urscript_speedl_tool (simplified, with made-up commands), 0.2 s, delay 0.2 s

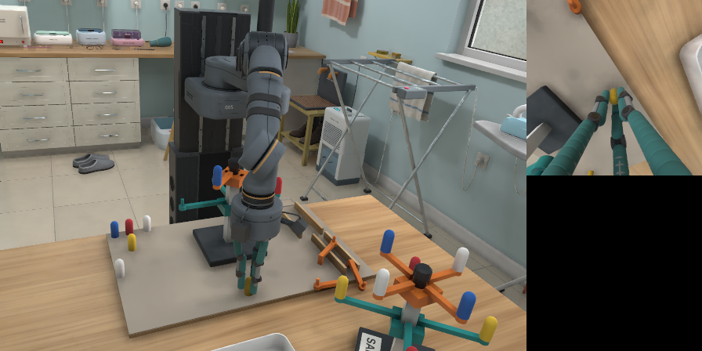R 25 608 748, 0 100 0, 54 0 -84, 18. Base. Camera 1467, 4 43 90, 100 -9 0

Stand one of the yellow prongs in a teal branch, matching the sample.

speedl(in_tool([0.000, 0.000, -0.045, 0.00, 0.00, 0.00]), a=5)
rq_move(236)
set_base([0.000, 0.000, 0.00])
